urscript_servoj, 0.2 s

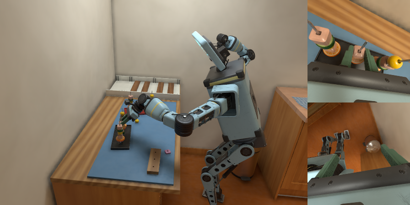R joints 88 118 -9 134 -37 116 -141, 157 -396 1195, 0 0 -100, 1 -100 0, 110. L joints 101 66 -73 100 -136 74 67, 625 473 1000, 63 34 -70, 49 -87 1, 28. Torso joints 420. Base. Camera 29 1569 1761, 30 -84 -45, -94 -34 2
servoj([1.5434, 2.0544, -0.1615, 2.3457, -0.6426, 2.0219, -2.4680]) # right
rq_move(0) # right
servoj([1.7711, 1.1439, -1.2826, 1.7376, -2.3714, 1.2880, 1.1728]) # left
rq_move(190) # left
set_torso([0.420])
set_base([0.000, 0.000, 0.0000])

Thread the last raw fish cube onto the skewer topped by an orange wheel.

servoj([1.7525, 1.1440, -1.2862, 1.7369, -2.3859, 1.2721, 1.1845]) # left
rq_move(197) # left
set_base([0.000, 0.000, 0.0001])
